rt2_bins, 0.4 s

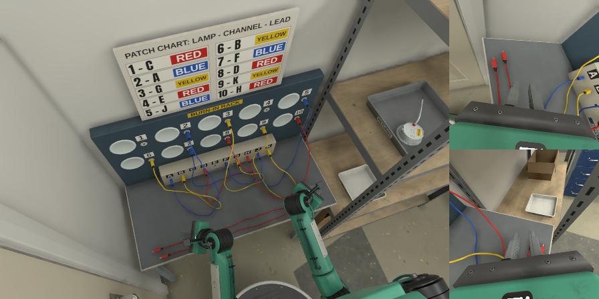R 516 -300 857, 30 -71 -63, -90 -43 5, 20. L 509 267 856, 45 57 -69, 88 -39 25, 20. Base. Camera 211 210 2031, 45 -16 -88, -32 -95 1

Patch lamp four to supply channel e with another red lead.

0 121 128 113 157 121 79 209 123 183 113 128 155 174 209 128 128 128
